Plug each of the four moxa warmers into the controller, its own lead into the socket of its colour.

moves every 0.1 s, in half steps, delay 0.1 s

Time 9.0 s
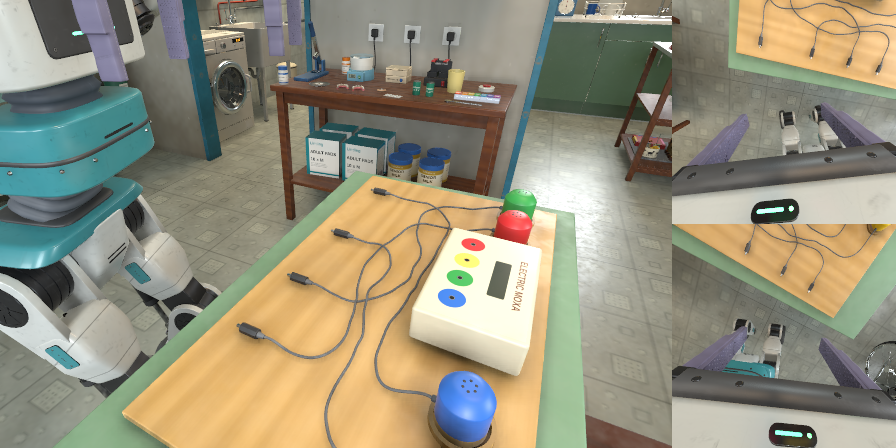C532 R443520376500600500486500401128e403465313 L475524444500600500486500401128e447469513

hold
B503500495
B510500481
B519499463
R503502496 L503502496 B527499448
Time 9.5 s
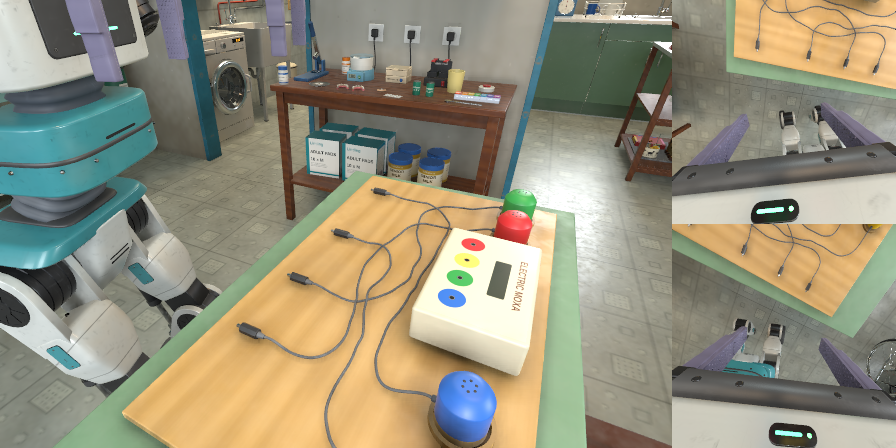C532 R443520373500600500482500402128e402465312 L478524440500600500483500402128e451469511

B532498440
L500500498 B533498439
L500500498 B530499444
B524499454
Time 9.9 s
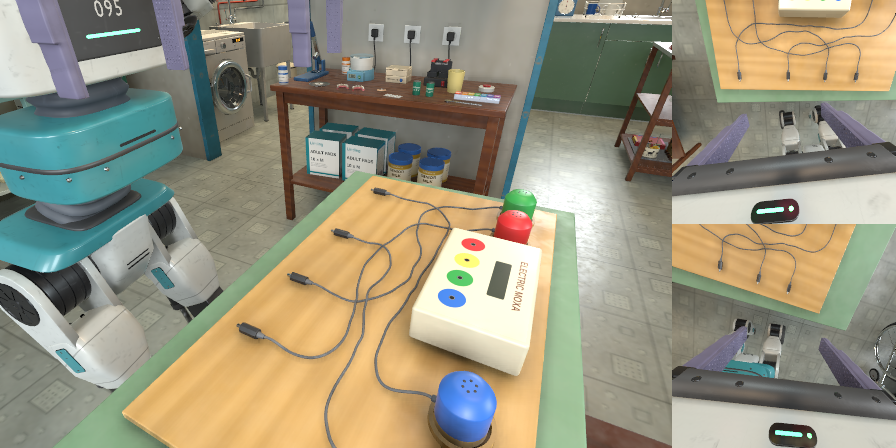C532 R446520354500600500463500407128e392465303 L493524413500600500463500407128e482469486

B516499469
L497498504
hold
R499498504 L499498506
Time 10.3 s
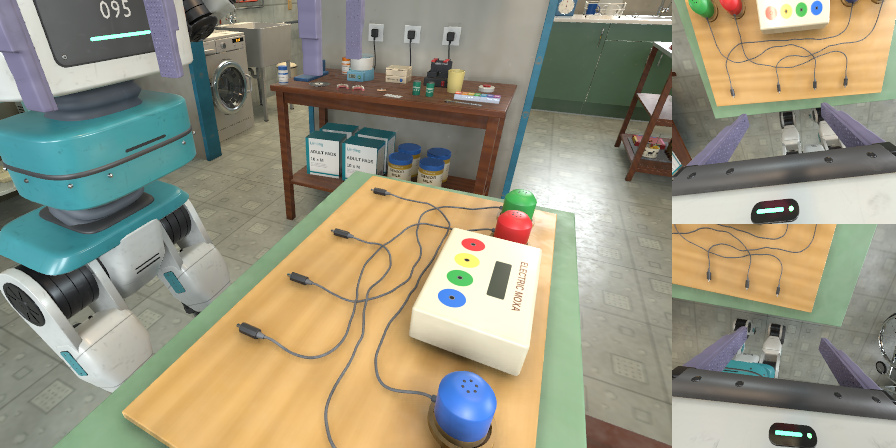C532 R445520349500600500458500409128e389465301 L496524405500600501458501409128e490469479

hold
hold
hold
hold
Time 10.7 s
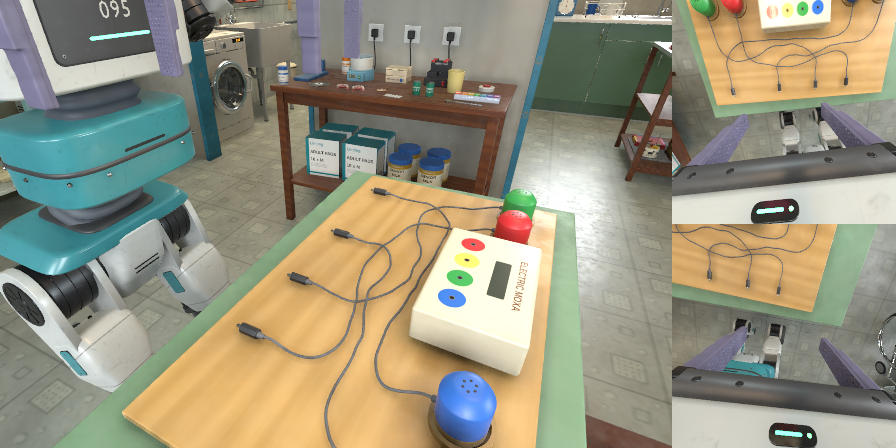C532 R445520349500600500458500409128e389465301 L496524406500600500458500409128e489469480

L502512500501500504460
L504528501504502509460
L508550500507502514460
L510570500509502518500
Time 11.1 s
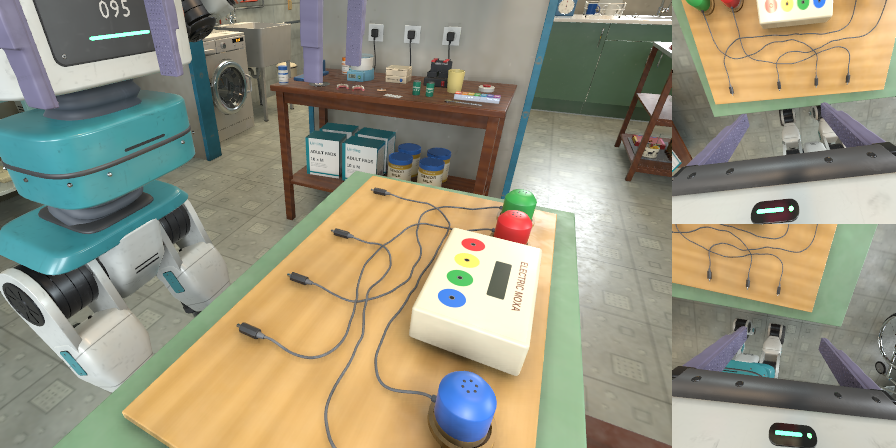C532 R445520349500600500458500409128e389465301 L497528406495600502458500409118e490471479

L514586501511502518460
L516592501511502518460e522546474
L514594501509502518472e520548473
L514594501509502518500e518554471
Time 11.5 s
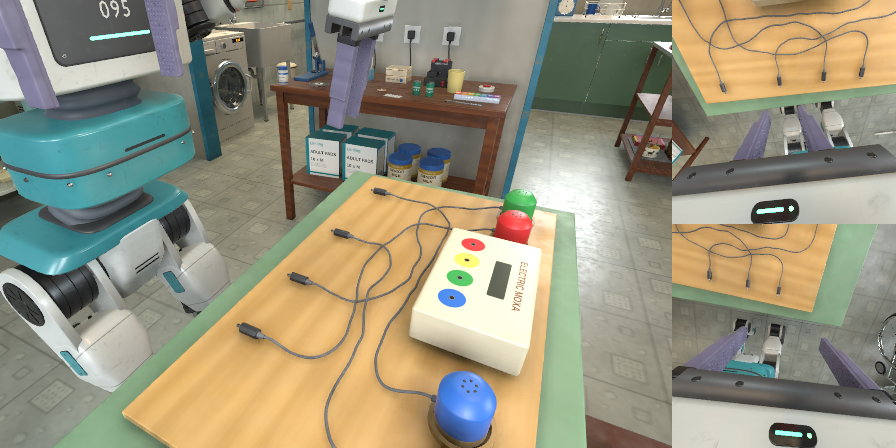C532 R445520349500600500458500409128e389465301 L500550406479597511456501410040e497483472

L514594501509502518500e517558467
L514594501509502518500e514560462
L512594502509502518500e510562459
L508592502509502518500e504562458
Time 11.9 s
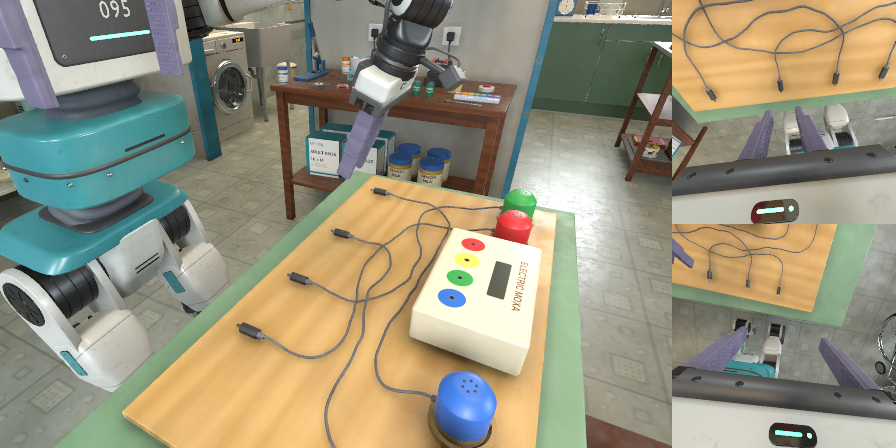C532 R445520349500600500458500409128e389465301 L503569406466593518455501411040e499493466

L504580503509502518500
L499564504509502516500
L497544504506502511500
L495526503504502509500
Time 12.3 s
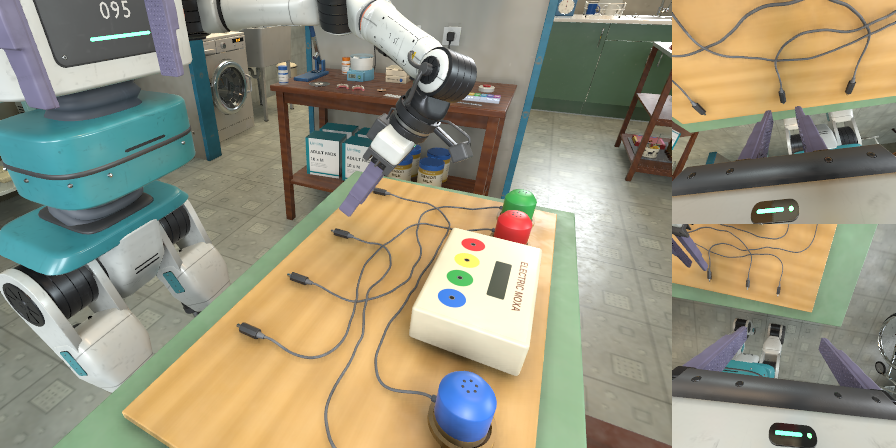C532 R445520349500600500458500409128e389465301 L503585407454586524453500412040e500507456

L498512502
hold
hold
hold
L498510502
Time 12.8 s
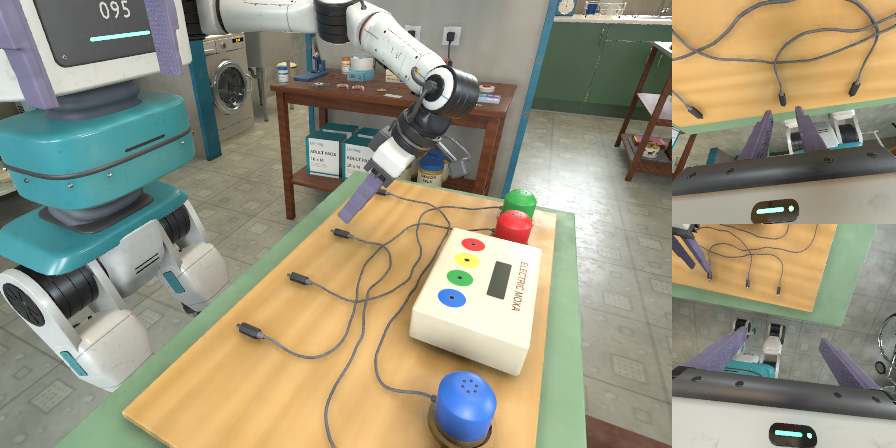C532 R445520349500600500458500409128e389465301 L502587407452584526453500412040e499511453

L495522503
L493534507
L491542506
L491540506
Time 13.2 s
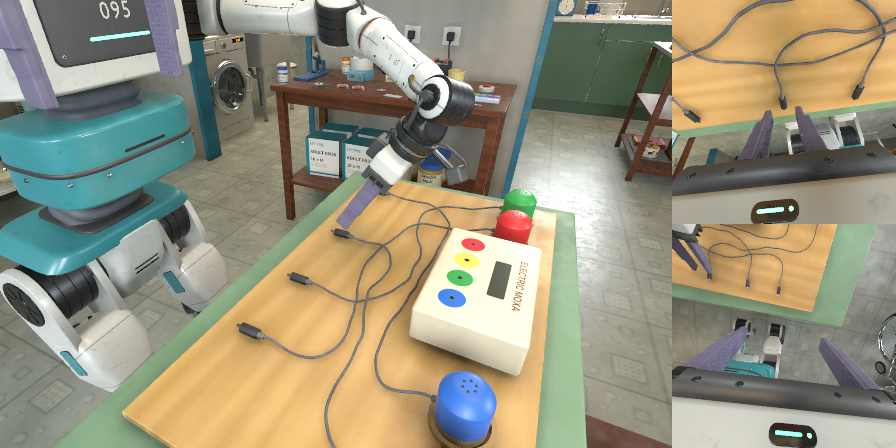C532 R445520349500600500458500409128e389465301 L502592408452584526453500412040e499513454

L491532504
L495520503
L498512502
hold
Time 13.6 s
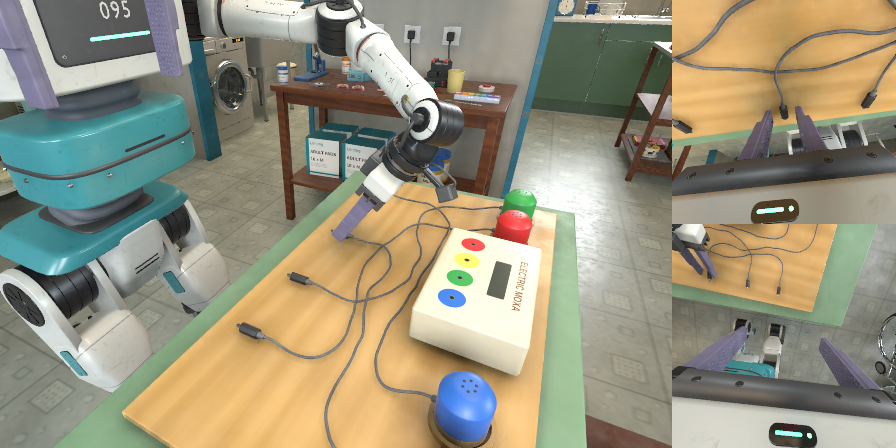C532 R445520349500600500458500409128e389465301 L500599409452584526453500412040e499516454

L500502500
L500500500500500500460
hold
L500500500
hold
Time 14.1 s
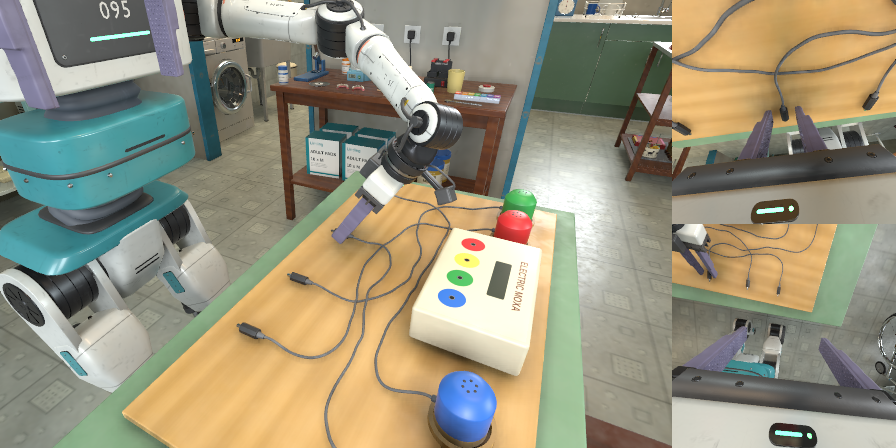C532 R445520349500600500458500409128e389465301 L500600409452584526453500412040e499517454

hold
hold
hold
hold
L500492498500500498500
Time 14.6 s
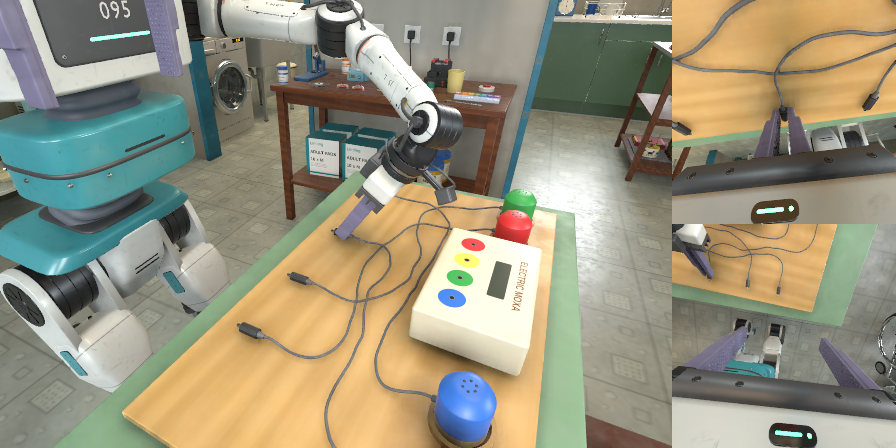C532 R445520349500600500458500409128e389465301 L500600409452584526453500412013e499517454

L503480496497500493500
L507464497493498484500
L509450496489496475500
L512442490486496471500e506432550
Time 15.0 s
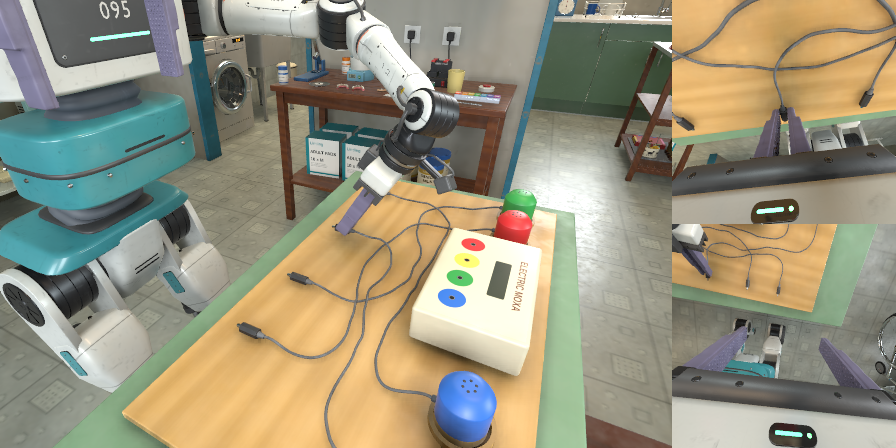C532 R445520349500600500458500409128e389465301 L500595409457587524453501412013e500512458

L517442485486496469500
L522448480486496467500
L528454473486498467500
L535460466484498466500
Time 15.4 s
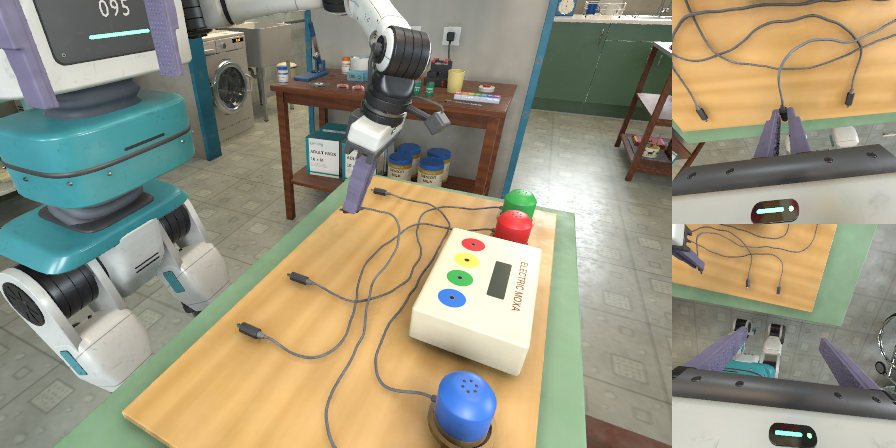C532 R445520349500600500458500409128e389465301 L504583406480597512456503410013e500498468

L538470463484496466500
L539480459484496466500
L542486455484498466500
L542490455485496464500e493478484
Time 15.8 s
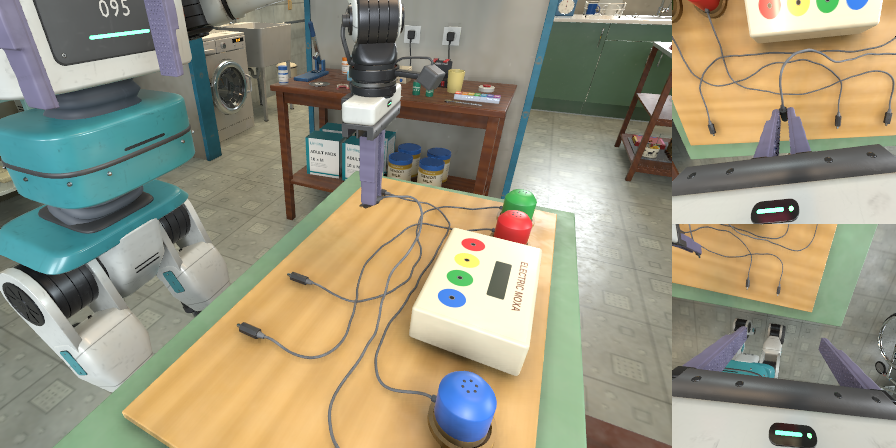C532 R445520349500600500458500409128e389465301 L512576397506600501459503409013e499491470

L542494455487496465500e492478480
L544494456484498466500
L544494456484498466500
L545496458485496464500
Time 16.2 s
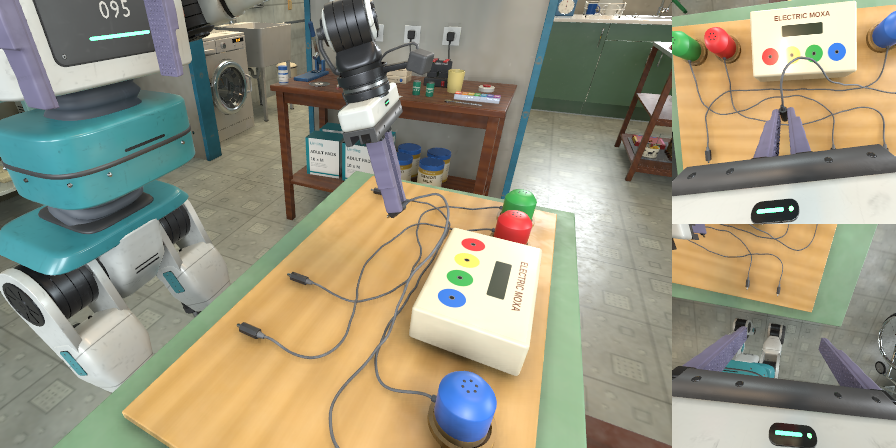C532 R445520349500600500458500409128e389465301 L522574387532594490462503408013e498488466

L545496458485496464500
L546496462484496466500
L550496465484496466500
L551498468485498464500
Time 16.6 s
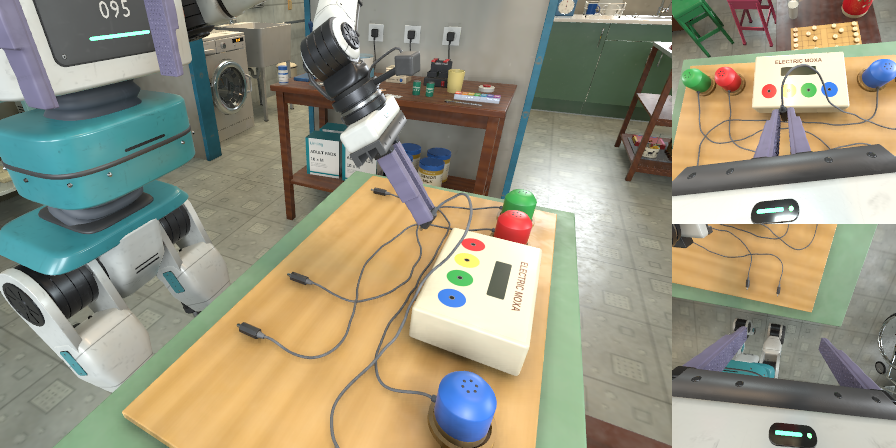C532 R445520349500600500458500409128e389465301 L532573378556581482466502406013e497488460

L551502471487498465500
L546504477486496469500
L535510480487498473500
L518518489493500482500
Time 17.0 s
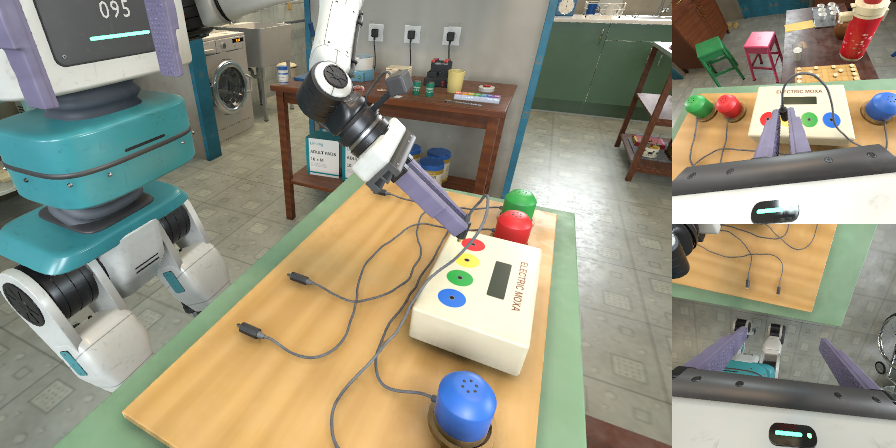C532 R445520349500600500458500409128e389465301 L544574371576560475469500405013e497496452

L507522495498500491500
L502518498
L500512500
L500504500
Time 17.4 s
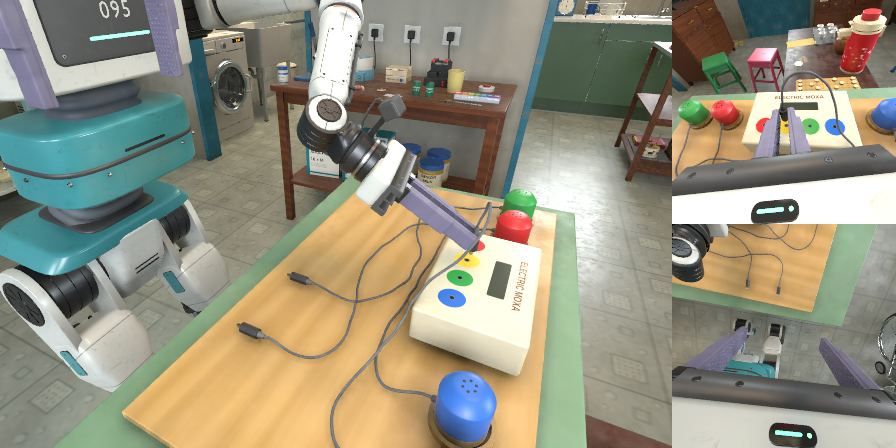C532 R445520349500600500458500409128e389465301 L545578370580555474469500405013e497499450

L500502500
hold
hold
L496504501498500498500
L493508503
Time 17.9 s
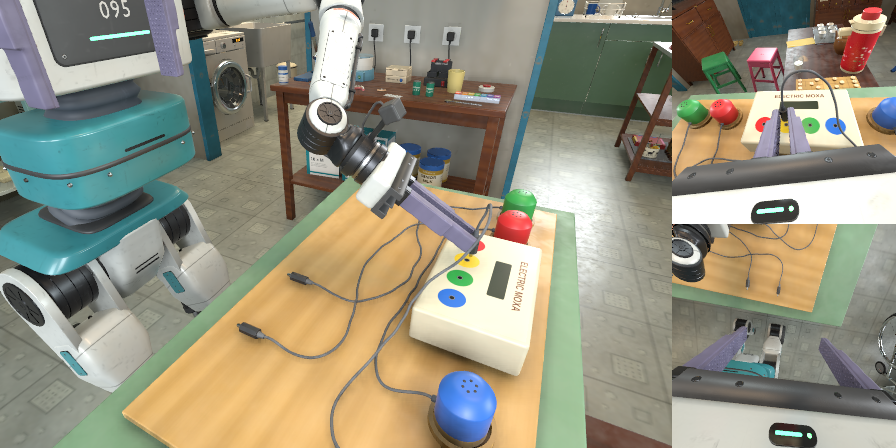C532 R445520349500600500458500409128e389465301 L545579370579555474469500405013e498500450

L493512503
L498514502
L498518500502500502500
L498522502
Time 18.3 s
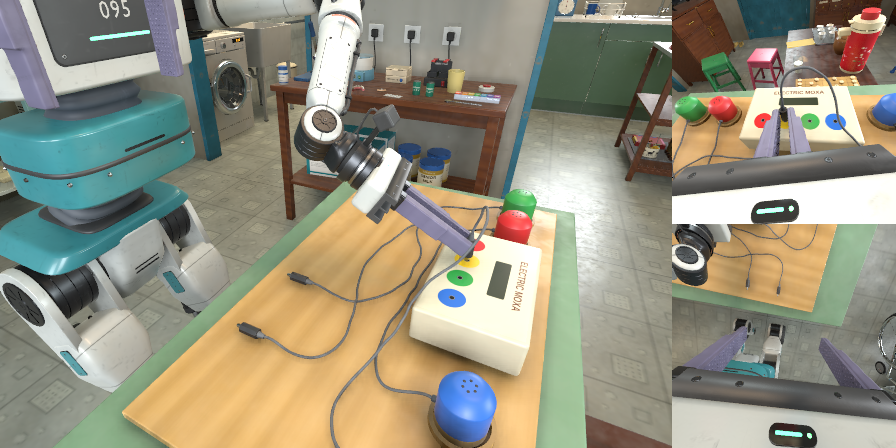C532 R445520349500600500458500409128e389465301 L544581371580554473469500405013e498501450

L496528501503500507500
L496536501
L493542503502500509500
L493542503504500511500
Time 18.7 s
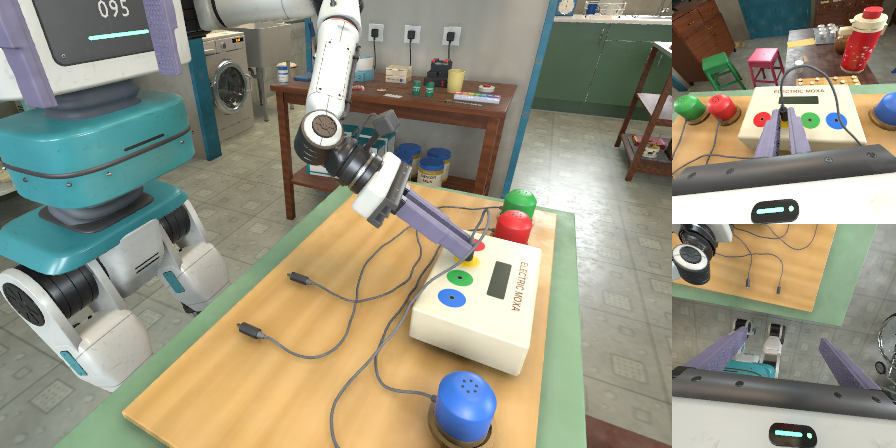C532 R445520350500600500458500409128e389465301 L544583371580553474469500405013e498503449

L493538505
L493532503504502509500
L495516503503502505500
L498502502502502502500
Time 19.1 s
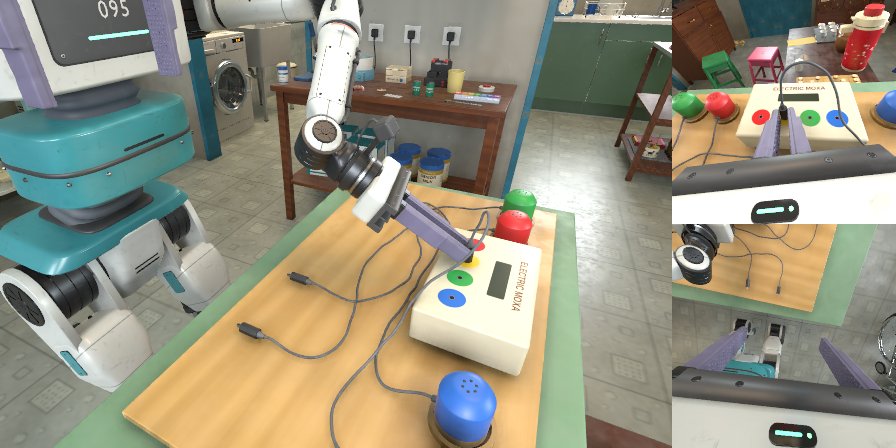C532 R445520350500600500458500409128e389465301 L544584371580554474469500405014e498504449

L500492502500500500500
L502486500
L502484500498500498500
hold
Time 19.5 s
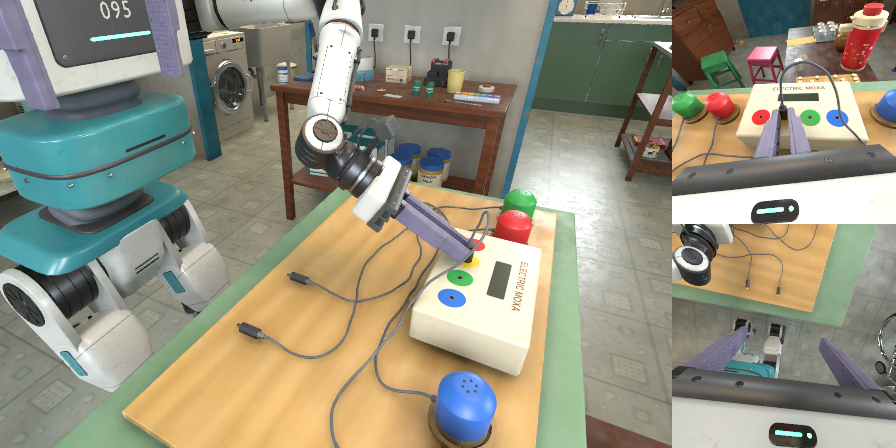C532 R446520349500600500458500409128e389465301 L544584371580554474469500405013e498503449

hold
L502486500499500496514
L502490500
hold
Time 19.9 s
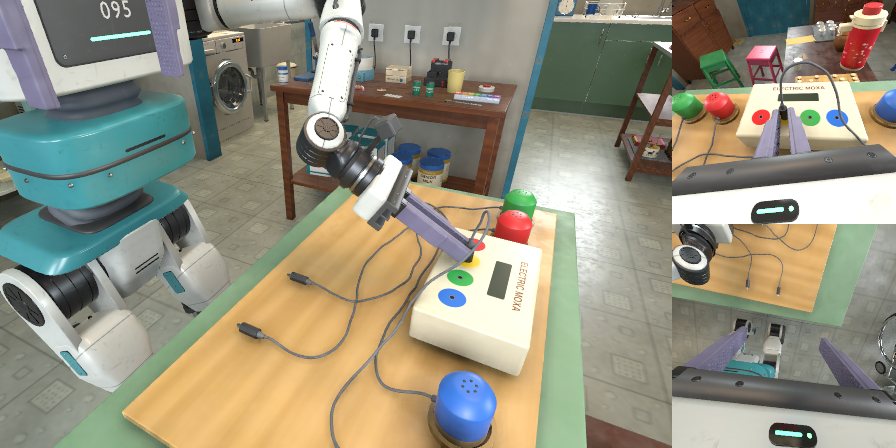C532 R446520349500600500458500409128e389465301 L544584371579555473468500405013e498503450

hold
hold
L496508501
hold
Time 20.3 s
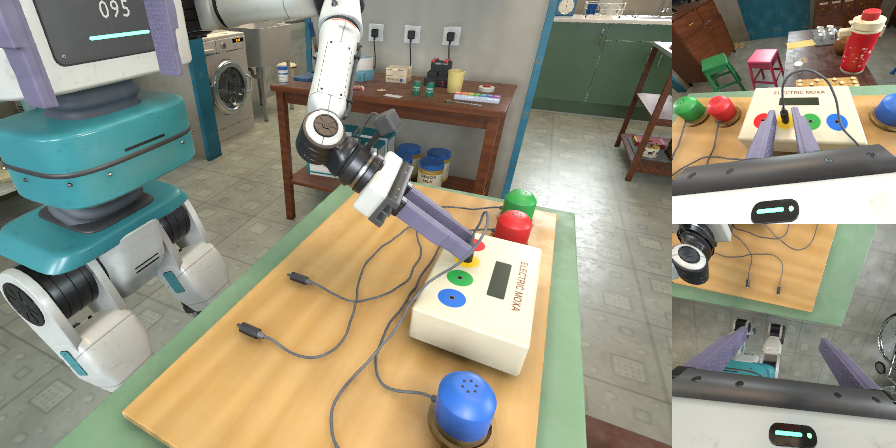C532 R445520349500600500458500409128e389465301 L545582371580553473469500405027e498502450

hold
hold
hold
hold
L489496504
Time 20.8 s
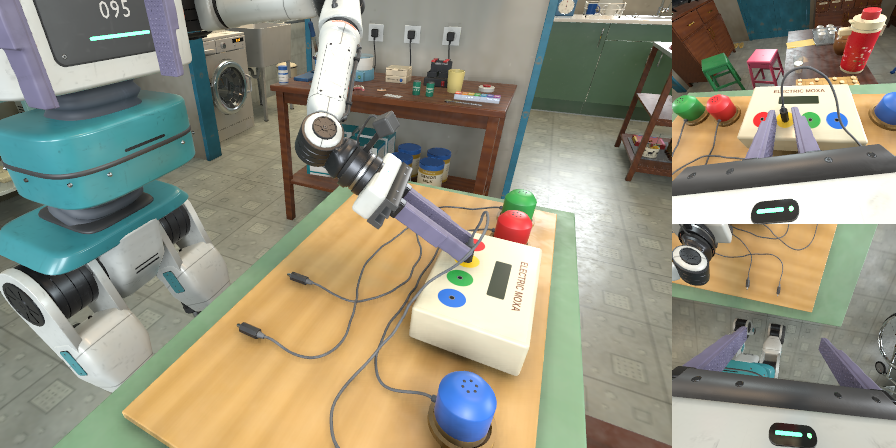C532 R445520349500600500458500409128e389465301 L545582371580553473468500405027e498503450

R500502500500500500460 L474488509502500502500
R504510499501500504460 L456476518504500511500
R511524498505502507460 L443466529506500520500
R521546498506502511500 L448468555511500529500
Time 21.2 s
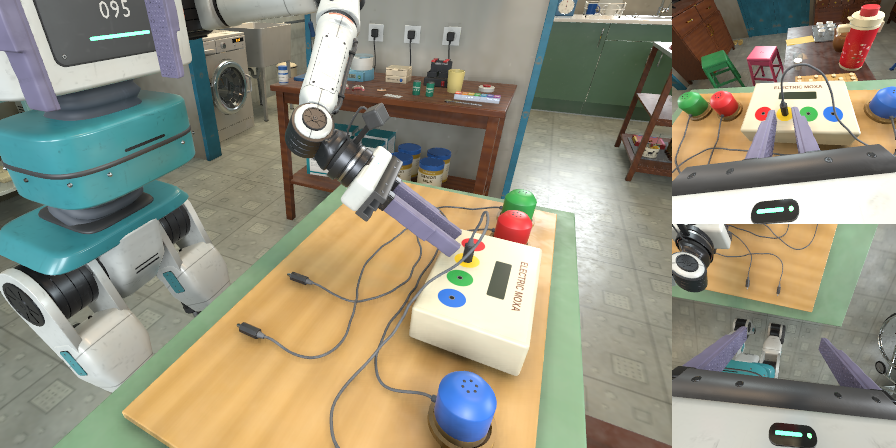C532 R446521349499600500458500409128e390466301 L539580373578556474468500405027e498499451

R527564497507502516460 L462474578512500533512e500440580
R533576497509502516460 L485482593511500535500
R538582495509502516472 L502490600513500535500
R538586493507502516500e554534505 L510492602513500535500
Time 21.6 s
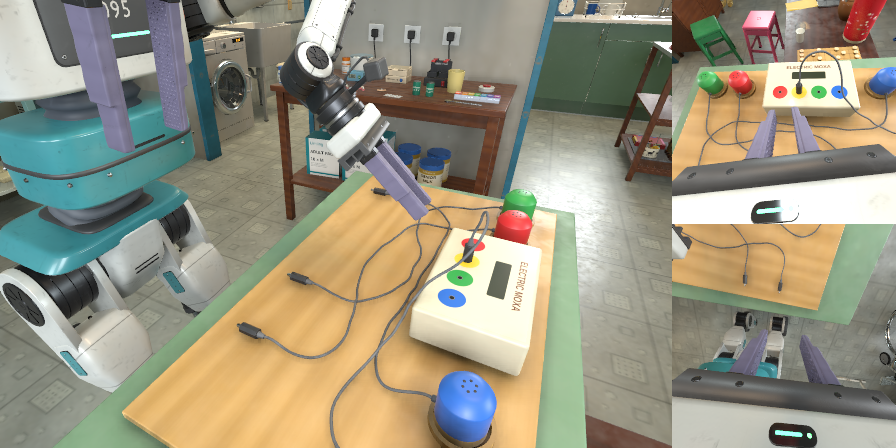C532 R452536349486599507456501410040e402474300 L531573391561577480468500405027e497486474

R538586495507502516500e555534509 L512494602511500535500
R536584495509502516500e555542509 L512494602511498535500
R536586495509502516500 L512494600511498535500
R538586495507502514500 L511492598512500533500
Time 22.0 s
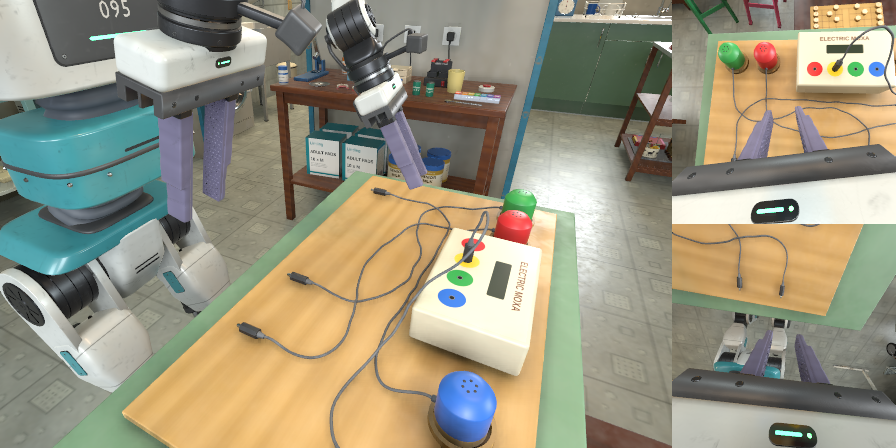C532 R460553348474596513455500411040e412480302 L533572411542590486468500405039e495484490

R535586497507502514500 L510492600512502533500
R531586496507502516500 L510494600513502535500
R527586497507502516500e551562529 L511496598513500535500
R518576500507502516500e541556529 L509496586514500533500
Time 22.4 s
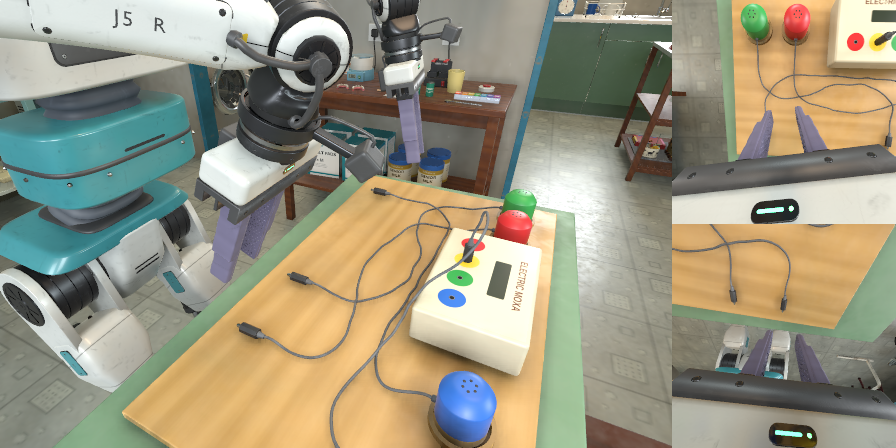C532 R467572347463591519454500411040e425494306 L535570433517598494468500405039e491487503

R510562502507502514500e535550528 L506496571512500531500
R504544503506502509500 L505496548509502524500e511516488
R498526502505500507500 L503498527507502516500e511516488
R498510502502500502500 L502500513505500507500
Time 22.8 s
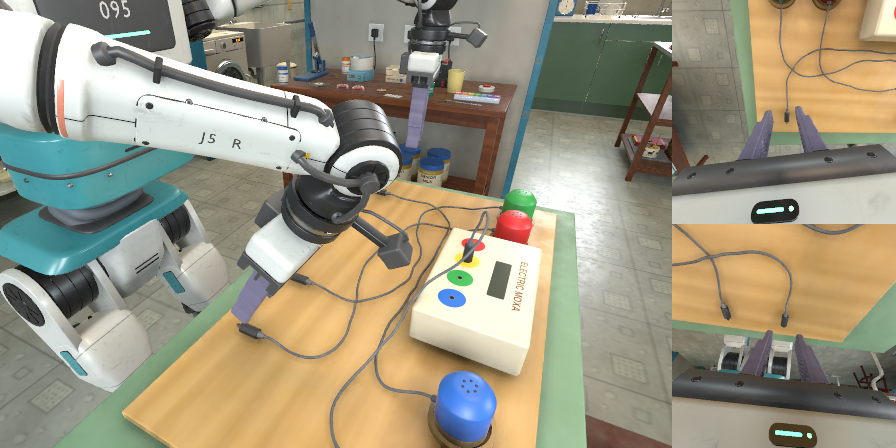C532 R470586347453585525453500412040e432505312 L537569449494600501467499405039e492490504

hold
hold
L500500500
hold
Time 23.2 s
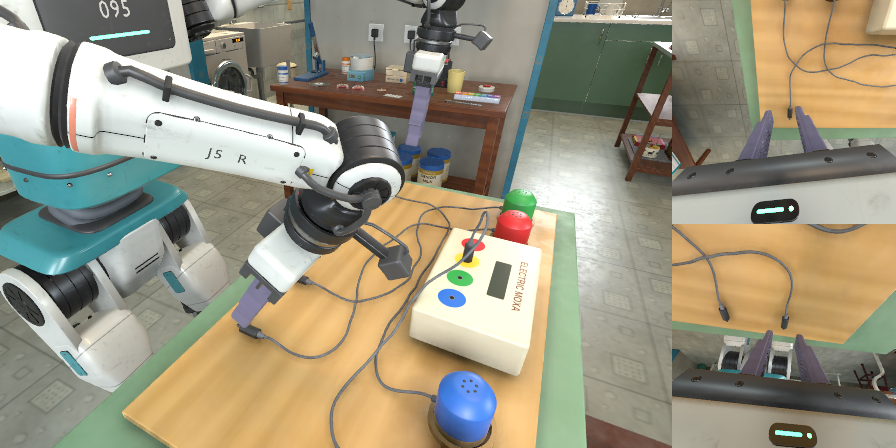C532 R469587347452584526453500412040e433506313 L537569450490599503467500405039e493491503

R500506500
R498516502
R493528503
R491540504
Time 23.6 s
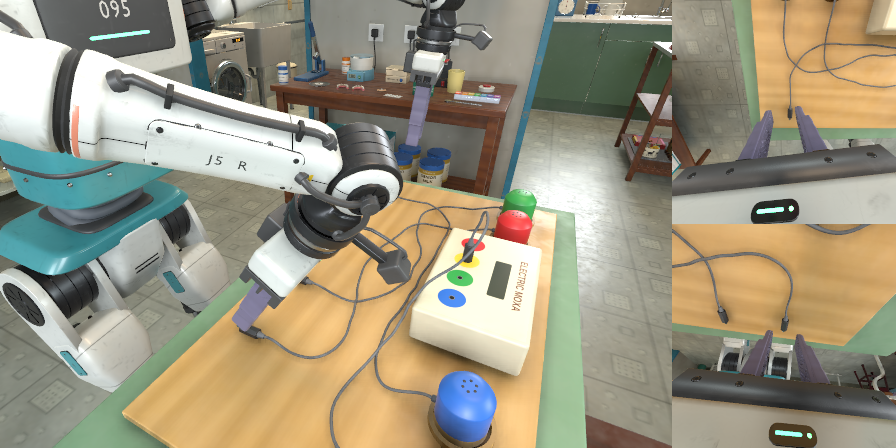C532 R469590347452584526453500412040e433507313 L537569450491600503467500405039e493491503

R491542504
R493536503
R495526503
R497516504
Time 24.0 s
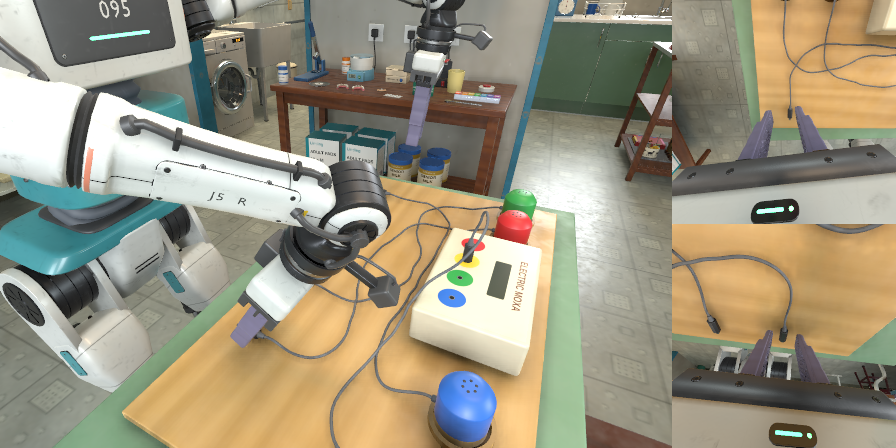C532 R467599348452584526453500412040e433512313 L537569450491600503467500405039e493491503

R498510502
R500504500
hold
hold
R500500500500500500460
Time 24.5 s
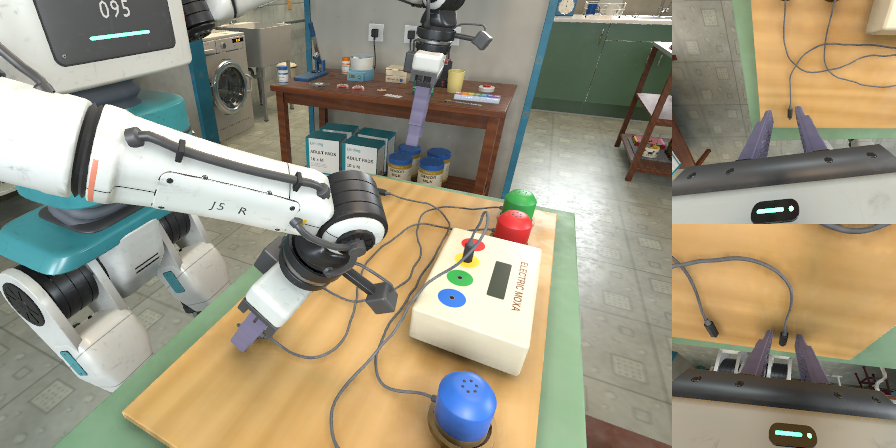C532 R467600348452584526453500412040e433513313 L537569450491600503467500405039e493491503

hold
hold
hold
hold
hold
